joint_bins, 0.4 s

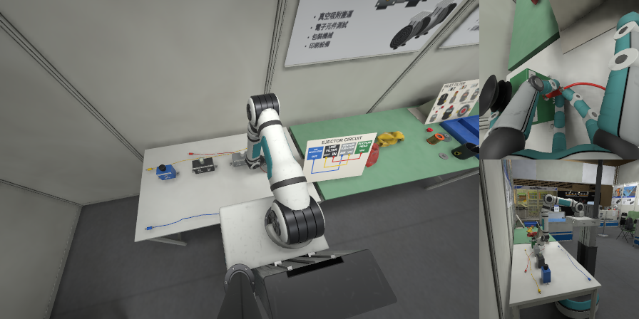R joints 0 71 110 -105 57 6, 491 -200 50, 21 -81 -55, -5 55 -83, 11, tips 0 -12 146, 109 -35 132, 7 10 146, -8 13 146, -109 -35 132. Torso joints 896. Base. Camera 9 173 976, 50 -11 -86, -21 -98 0

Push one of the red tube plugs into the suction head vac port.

128 128 124 131 127 124 0 128 133 123 123 130 132 125 123 123 131 124 124 133 130 132 128 128 128 128
